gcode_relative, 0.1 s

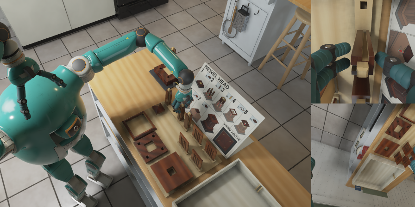R 209 -54 566, 26 0 -96, 0 100 0, 126, tips 0 -75 146, 12 74 147, -12 74 147. L 498 430 129, 0 0 -100, 50 87 0, 32, tips 0 24 145, 12 -24 147, -12 -25 146. Base. Camera 763 -301 1194, -30 52 -80, 87 50 0

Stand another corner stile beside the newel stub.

T2 G91 G1 X0.0 Y0.0 Z0.0 A0.0 B0.0 C0.0 S23.6
T2 M100 (thumb) 0.0 -1.5 0.0
T2 M100 (index) 0.0 1.4 0.0
T2 M100 (middle) 0.0 2.0 0.0
